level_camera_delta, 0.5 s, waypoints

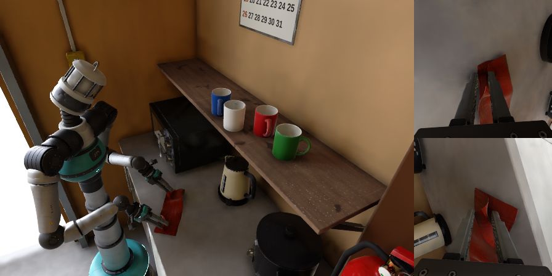R -200 1023 767, 73 68 3, -68 72 10, 30. L -204 1032 998, 61 79 -4, 79 -61 -8, 18. Camera 1055, 0 57 82, 100 0 0

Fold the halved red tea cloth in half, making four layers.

R483488503500500500500 L490492501500500500500
